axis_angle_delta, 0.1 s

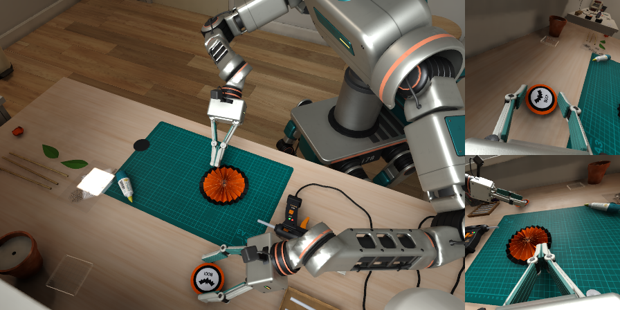R 649 187 30, 47 69 -54, 82 -57 0, 0. L 760 490 25, 76 -29 -59, -36 -93 0, 74. Camera 793 770 775, -20 -61 -77, -94 33 -1

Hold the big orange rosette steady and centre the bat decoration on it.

right position: 0.0 0.0 -0.2; rotation: -0.79 0.62 0.01 0.3; gripper: 0.0
left position: 0.0 0.0 0.6; rotation: -0.07 -0.44 0.89 0.1; gripper: 7.0
